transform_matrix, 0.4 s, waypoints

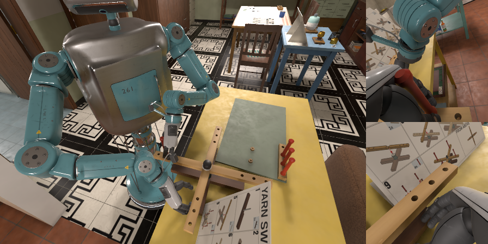R 537 -39 41, 13 71 -69, 80 -48 -35, 39, tips 15 20 124, 21 74 125, 4 74 125. L 357 -27 98, -15 -20 -97, -89 46 4, 12, tips 15 -33 124, 22 -59 125, 4 -61 125. Base. Camera 759 -207 678, -60 41 -69, 59 81 -4
right matrix: 0.585 0.801 0.128 0.537 0.508 -0.485 0.712 -0.039 0.632 -0.352 -0.690 0.041; gripper: 0.039; thumb: 0.015 0.020 0.124; index: 0.021 0.074 0.125; middle: 0.004 0.074 0.125
left matrix: -0.442 -0.885 -0.146 0.357 -0.864 0.464 -0.196 -0.027 0.241 0.040 -0.970 0.098; gripper: 0.012; thumb: 0.015 -0.033 0.124; index: 0.022 -0.059 0.125; middle: 0.004 -0.061 0.125
base: 0.000 0.000 0.000

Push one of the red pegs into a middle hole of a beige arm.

right matrix: 0.591 0.798 0.121 0.537 0.511 -0.486 0.709 -0.040 0.625 -0.357 -0.694 0.035; gripper: 0.043; index: 0.021 0.082 0.126
left matrix: -0.444 -0.886 -0.135 0.358 -0.867 0.463 -0.183 -0.027 0.224 0.036 -0.974 0.088; gripper: 0.000; thumb: 0.017 -0.047 0.120; index: 0.020 -0.049 0.123; middle: 0.004 -0.057 0.123
